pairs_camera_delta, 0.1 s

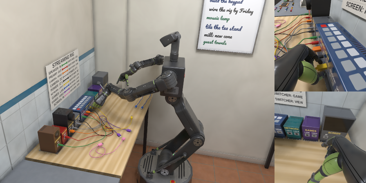R -138 -71 2223, -24 97 -2, -88 -21 42, 70, tips 15 -12 122, 15 102 125, 6 44 74, -10 40 66, -21 39 60. L -378 129 2020, -64 67 39, 16 -38 91, 7, tips 12 -33 123, 15 -67 126, 7 -45 63, -10 -43 56, -22 -42 51. Base. Camera 1826, 4 -91 -42

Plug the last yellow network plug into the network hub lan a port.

R: position x=+0 y=+0 z=+0 grip=+1 thumb thumb_x=+0 thumb_y=+0 thumb_z=+0 index index_x=+0 index_y=+3 index_z=-1 middle middle_x=+0 middle_y=+0 middle_z=+0 ring ring_x=+0 ring_y=+0 ring_z=+0 little little_x=+0 little_y=+0 little_z=+0 | L: position x=+2 y=-1 z=-1 grip=+3 thumb thumb_x=+2 thumb_y=+4 thumb_z=+1 index index_x=+0 index_y=+1 index_z=+0 middle middle_x=+0 middle_y=+1 middle_z=+6 ring ring_x=+0 ring_y=+3 ring_z=+5 little little_x=+1 little_y=+2 little_z=+5 | base forward=+0 left=+0 turn_left=+0.0
